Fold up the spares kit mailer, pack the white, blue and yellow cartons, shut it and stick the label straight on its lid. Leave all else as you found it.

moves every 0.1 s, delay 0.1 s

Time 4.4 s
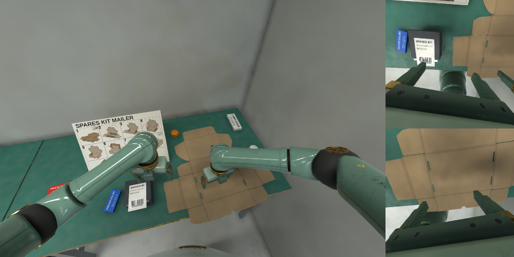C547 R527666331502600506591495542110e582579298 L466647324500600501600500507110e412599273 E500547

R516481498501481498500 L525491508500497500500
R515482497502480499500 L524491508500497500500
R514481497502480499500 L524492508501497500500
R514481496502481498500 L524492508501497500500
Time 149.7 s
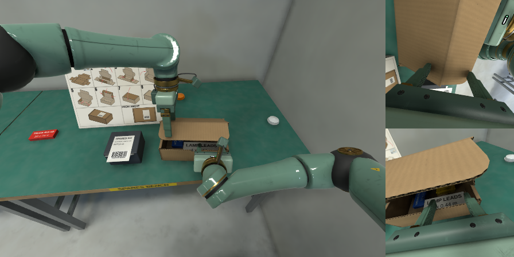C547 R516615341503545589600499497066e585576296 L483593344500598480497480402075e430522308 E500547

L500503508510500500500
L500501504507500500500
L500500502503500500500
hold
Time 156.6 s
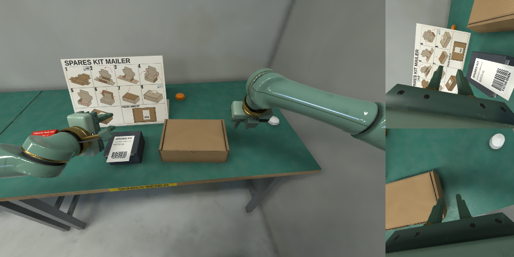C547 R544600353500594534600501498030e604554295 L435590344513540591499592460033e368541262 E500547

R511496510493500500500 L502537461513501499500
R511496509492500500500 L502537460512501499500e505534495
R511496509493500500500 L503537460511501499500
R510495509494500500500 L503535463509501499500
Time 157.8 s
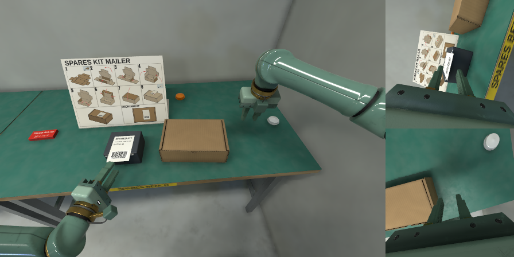C547 R551598360500598518600500498030e601550298 L437616322517513598502599486033e371562259 E500547

L503503520
L501501509
hold
hold
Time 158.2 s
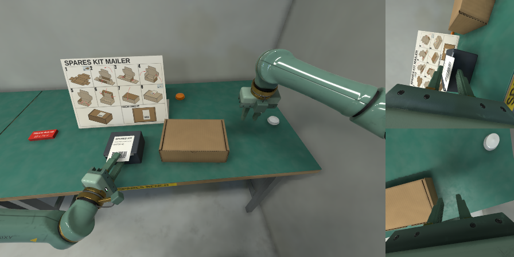C547 R551598360500598518600500498030e601550298 L438617329518513597501599486033e373563264 E500547

L500499500500500500476
hold
hold
L500500499
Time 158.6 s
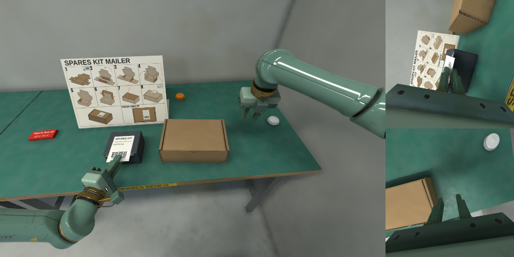C547 R551598360500598518600500498030e601550298 L438617329518514597501599486007e373563264 E500547

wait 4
L500500500500500500497
hold
L500499499
L500502499499500500497
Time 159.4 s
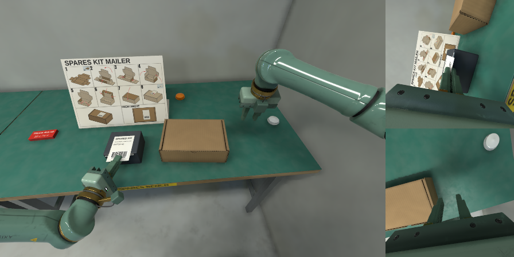C547 R551598360500598518600500498030e601550298 L438617330518513598501599487002e373563264 E500547

L500502499
hold
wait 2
L501496499e499494502
L501489499499500500500
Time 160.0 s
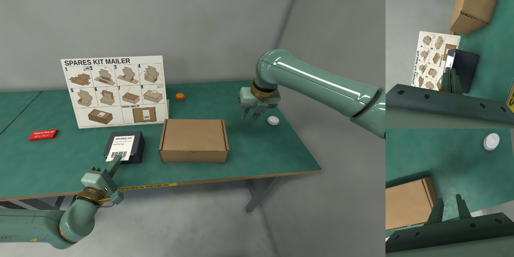C547 R551598360500598518600500498030e601550298 L438616330518512598501599488000e373563264 E500547

L500479499503500500500
L500474499506501500500
L500468500509500501500
L500467500509500501500
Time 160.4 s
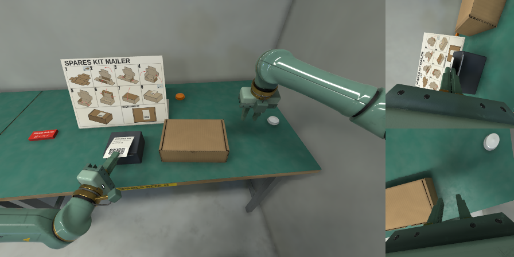C547 R551598360500598518600500498030e601550298 L438609329518509598501600491000e372560262 E500547

L500477500506500500500
L500490499503500500500
hold
hold
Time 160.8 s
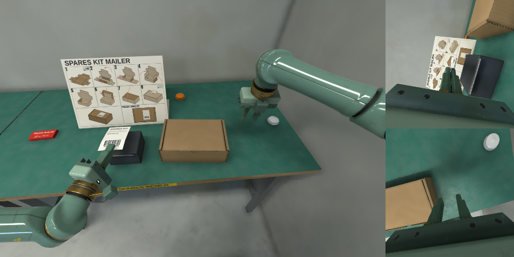C547 R551598360500598518600500498030e601550298 L438600329518500598500600500000e370558260 E500547

L522500506500501500500e511508520
L543500512500502500500e523518535
L553500515500502500500e531523539
L553501515500502500500e533523535
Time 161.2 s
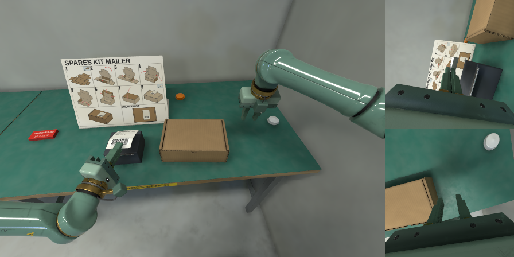C547 R551598360500598518600500498030e601550298 L446600332519500598500600500000e375561268 E500547

L553500513500502500500e536522533
L552500513500502500500e538520530
L552500514500502500500e539518527
L552500514500502500500e541516524
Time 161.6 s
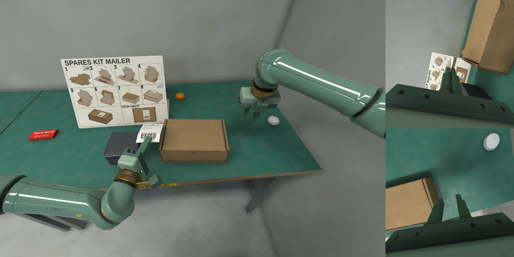C547 R551598360500598518600500498030e601550298 L468600338522500598500600500000e390570282 E500547

L552500513499502500500e542513522
L552499514499502500500e543510520
L552499514500503500500e544509518
L548500513e542506515
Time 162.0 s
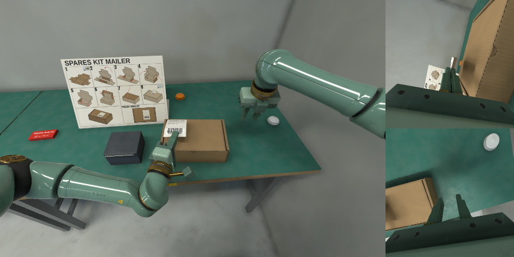C547 R551598360500598518600500498030e601550298 L490600344524500597500600500000e408577291 E500547

L531500508
hold
hold
L499499499499501500500
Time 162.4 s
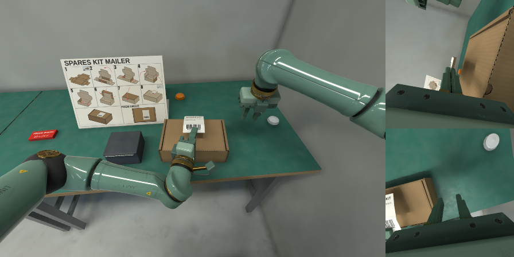C547 R551598360500598518600500498030e601550298 L503600348526500597500600500000e419579295 E500547

hold
hold
R481500503498500500500 L501506499
R461501506497500500500 L502512498
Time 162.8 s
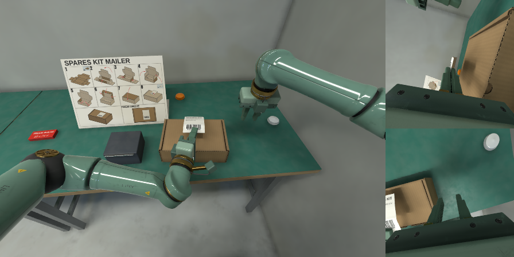C547 R551598360500598518600500498030e601550298 L503600348527501596500600499000e419578295 E500547

R450501507497499499500 L501514498
R451501507497499500500 L500513498
R453501507497499500500 L500512498
R453501507497500500500 L500512499
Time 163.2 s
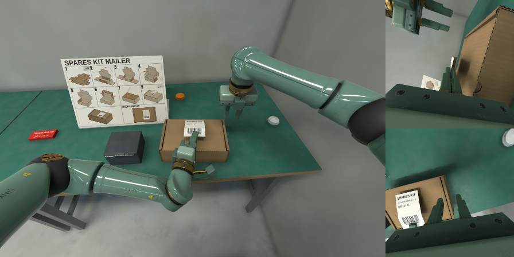C547 R534599362500599512600500498030e585549305 L504605347527500596500600499000e421581294 E500547

R452501507497500500500 L500510499
R452502507497499501500 L499508499
R452501507498499501500 L500506498
R455504507498499500500 L500505498
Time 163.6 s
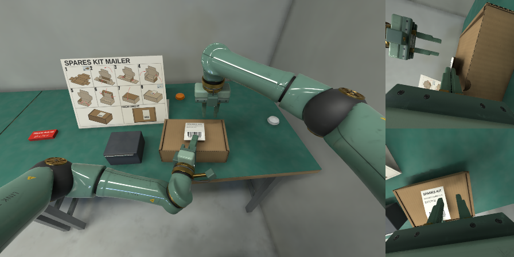C547 R514600366500600507600500499030e564548309 L504610347527501596500600499000e422583293 E500547

R471521504 L500503498
R489539502
R500539502
R502526501
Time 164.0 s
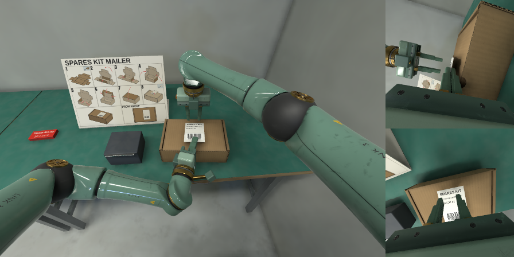C547 R501608368501600504600499500030e545550308 L504611347527501596500600499000e422584292 E500547

R500512500
R500504500
hold
hold
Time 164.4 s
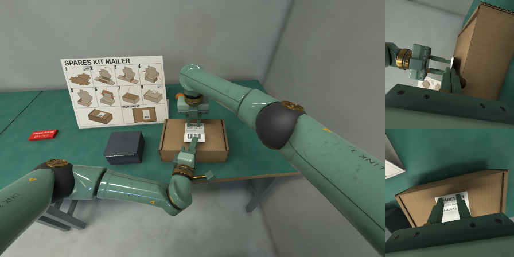C547 R501615368500600505600500500030e543553307 L504611347527501596500600499000e422584292 E500547

hold
R501502500
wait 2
R501503500 L500500500501500500500
hold
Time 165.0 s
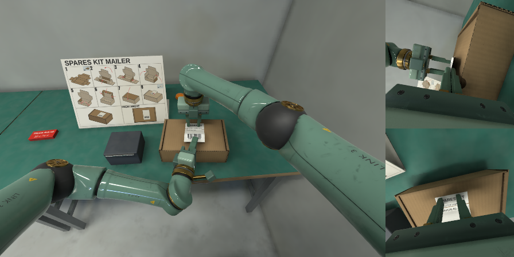C547 R501615368500600505600500500030e543553307 L504611347527501596500600499000e422584292 E500547

hold
hold
L500498500500500500513
L500497500
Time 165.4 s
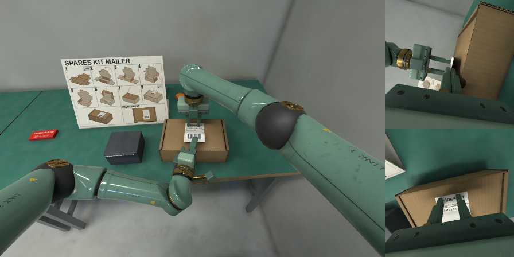C547 R501615368500600505600500500030e543553307 L504611347527500596500600500000e422584292 E500547

L500496499
L500498498
L497498489e497501499
L495499480e493503496
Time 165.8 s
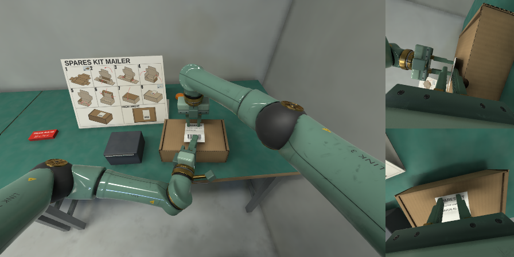C547 R501615368500600505600500500030e543553307 L504610346527500596500600500013e422583292 E500547

L494499480
L495500485
L495499488
L494499491
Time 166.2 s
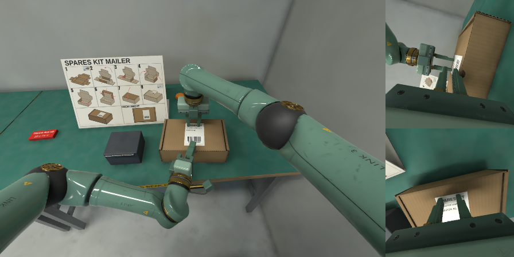C547 R501615368500600505600500500030e543553307 L502610338527500596500600500013e419585290 E500547

L491498494
L488498497
L487497499
L487497500
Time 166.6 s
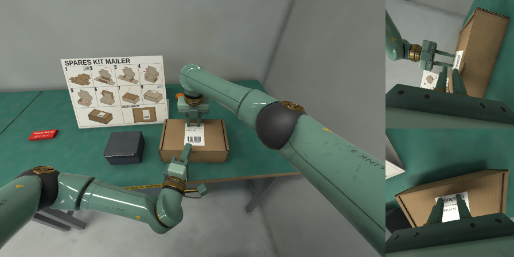C547 R501615368500600505600500500030e543553307 L497609336527500596500600500013e415585289 E500547

L487497500
L487496500
L486496500e488492500
L486497500
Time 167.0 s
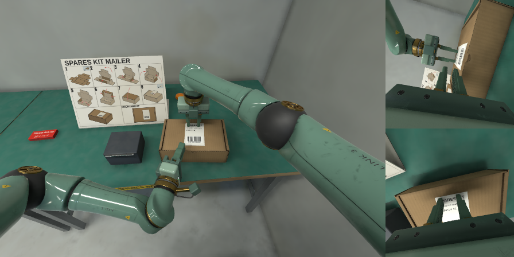C547 R501615368500600505600500500030e543553307 L492607336527500596500600500013e410583288 E500547

L487497499
L487497499
L487497499
L486497500
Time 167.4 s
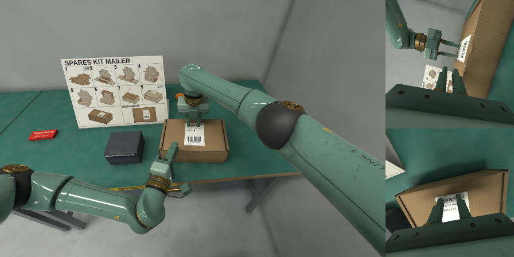C547 R501615368500600505600500500030e543553307 L486606335527500596500600500013e404580287 E500547

L487496500
L487496500
L487497500e489491498
L487497499e489491498
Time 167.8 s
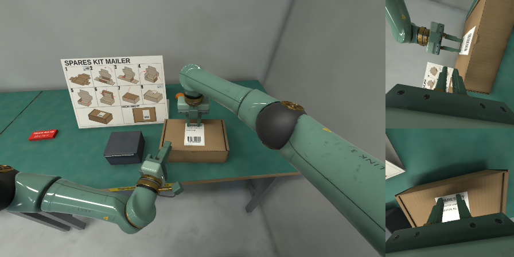C547 R501615368500600505600500500030e543553307 L480605335527500596500600500013e399578285 E500547

L486497499e489492496
L486497499
L487497500
L487497500
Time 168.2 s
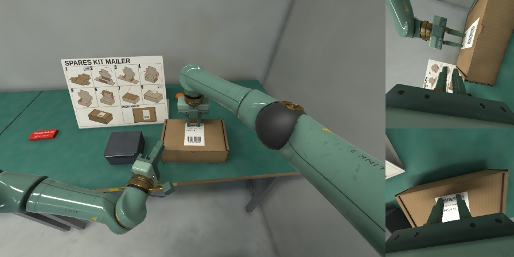C547 R501615368500600505600500500030e543553307 L475604335527500596500600500013e394574284 E500547

L487497499
L486496499
L487497500
L487497500
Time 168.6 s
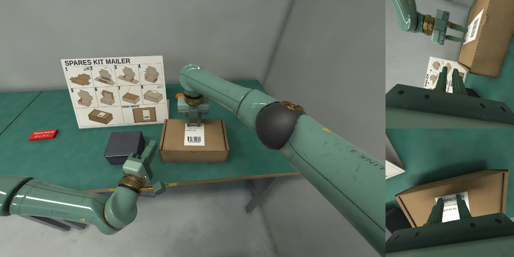C547 R501615368500600505600500500030e543553307 L469603335527500596500600500013e390571281 E500547

L487497499
L487497499e490490496
L486497500
L486496500
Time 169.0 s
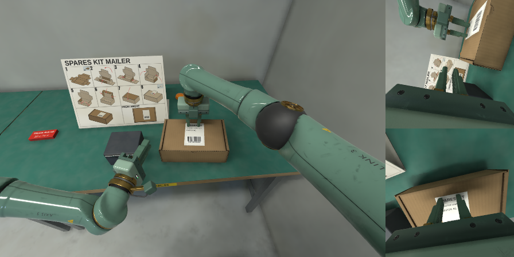C547 R501615368500600505600500500030e543553307 L464601334527500596500600500013e385568279 E500547

L487497499
L487497499
L487496500
L486497500
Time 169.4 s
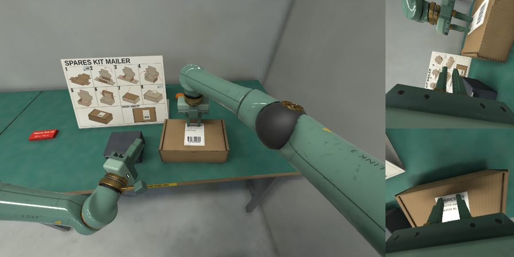C547 R501615368500600505600500500030e543553307 L458600334527500596500600500013e381564275 E500547

L487497499
L487497499
L487497500
L487497500e493491494
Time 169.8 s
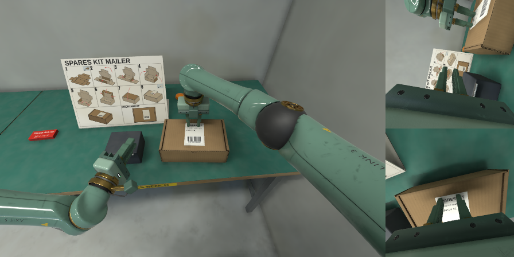C547 R501615368500600505600500500030e543553307 L452599334527500596500600500013e377561271 E500547

L492498499
hold
hold
hold
R500497499
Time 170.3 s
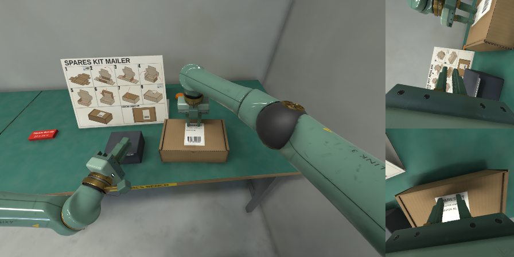C547 R501615368500600505600500500030e543553307 L449598333527500596500600500013e375558269 E500547

R501495497
R500495489
R500498482
R501504485
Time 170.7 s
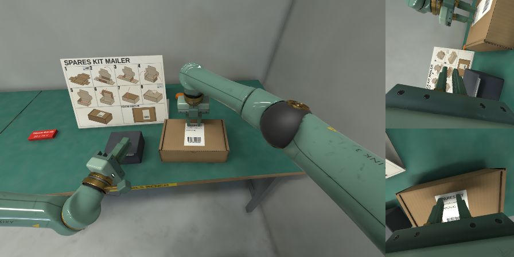C547 R501613366500600505600500500030e547554307 L449598333527500596500600500013e375558269 E500547

R501509493
R499507497
hold
R499499498
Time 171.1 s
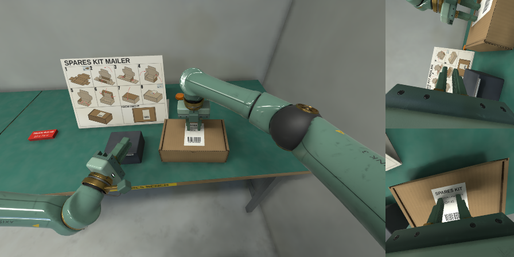C547 R501615363500600506600500500030e552556308 L449598333527500596500600500013e375558269 E500547

R500494496
R500493489
R500497483
R500505485
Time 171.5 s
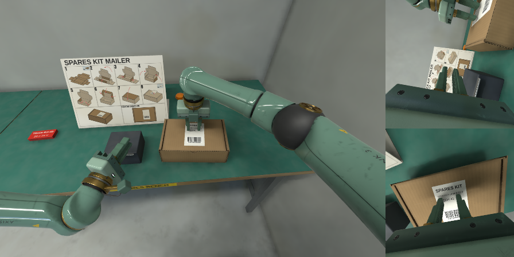C547 R501613360500600505600500500030e554556308 L449598333527500596500600500013e375558269 E500547

R500509492
R500508497
R500503499
R501498498
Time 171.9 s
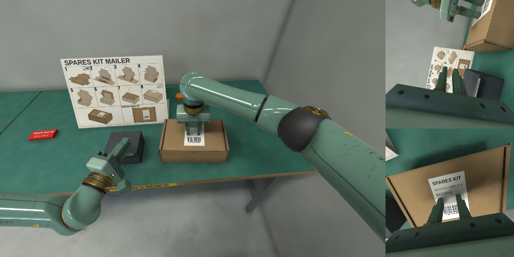C547 R501615357500600506600500500030e557557308 L449598333527500596500600500013e375558269 E500547

R501494496
R500493490 L500499500
R500497483
R500504485
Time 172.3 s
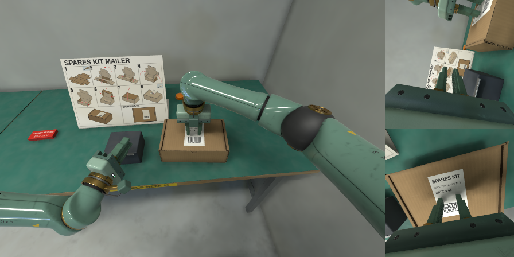C547 R501613354500600505600500500030e559557308 L449598333527500596500600500013e375558269 E500547

R500510493
R500508498
R500503499
R500498498
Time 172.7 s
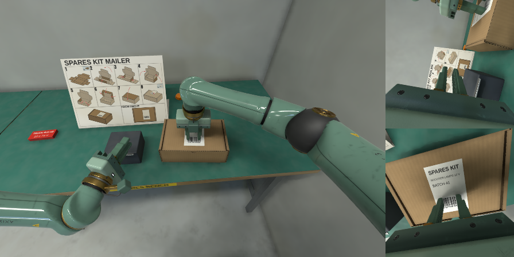C547 R501615351500600506600500500030e561558308 L449598333527500596500600500013e375558269 E500547

R500493496
R500492489
R500496483
R500505486
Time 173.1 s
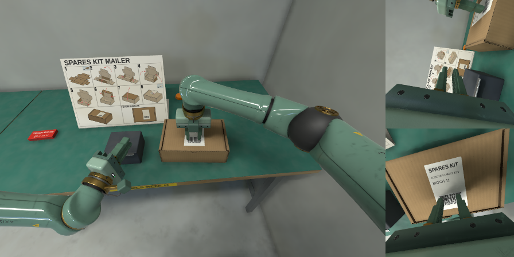C547 R501613349500600505600500500030e563557308 L449598333527500596500600500013e375558269 E500547

R500511493
R500509498
hold
hold
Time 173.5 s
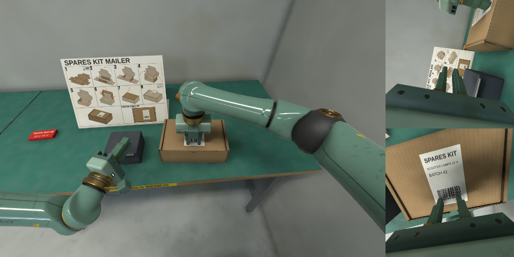C547 R501616345500600505600500500030e564559307 L449598333527500596500600500013e375558269 E500547

hold
R503485499500500500530 L500500500500500500540
R508467498 L500500500500500500540
R521458495 L500499499500500500530
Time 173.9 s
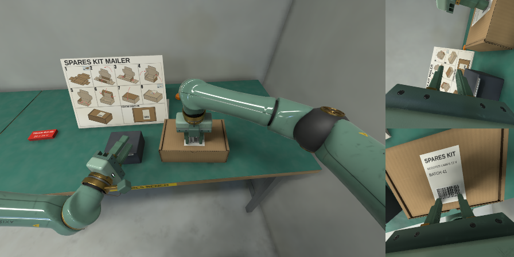C547 R502612345500600505600500500053e565558307 L449598333527500596500600500046e375558269 E500547

R535461491
R545467489 L501499499
R548472488
R550478486
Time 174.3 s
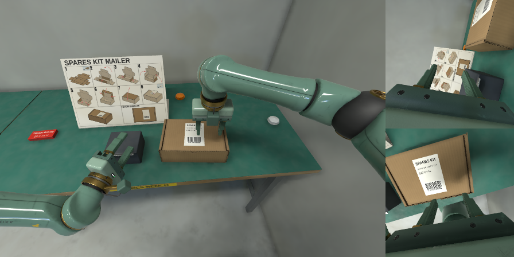C547 R516597341500600506600500500060e579548307 L449598333527500596500600500060e375558269 E500547

R553482485
R554484485
R551485486
R532490491
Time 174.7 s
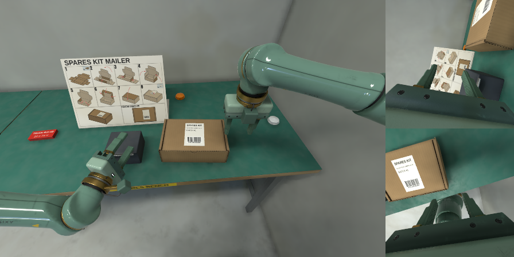C547 R538590335500600506600501500060e600542300 L449598333527500596500600500060e375558269 E500547

R512496496
hold
hold
hold
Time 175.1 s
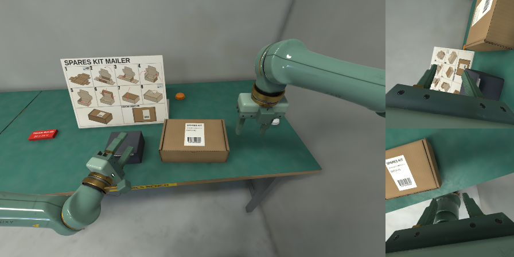C547 R543588334500600505600500500060e607541296 L449598333527500596500600500060e375558269 E500547

hold
hold
L500500500
hold
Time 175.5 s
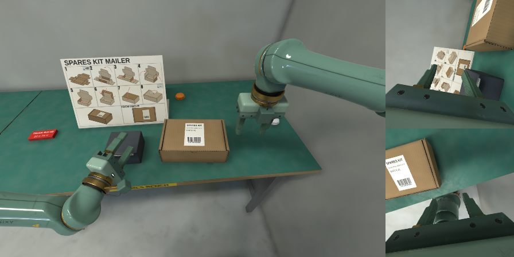C547 R543588334500600505600500500060e606541296 L449598333527500596500600500060e375558269 E500547

hold
hold
hold
hold
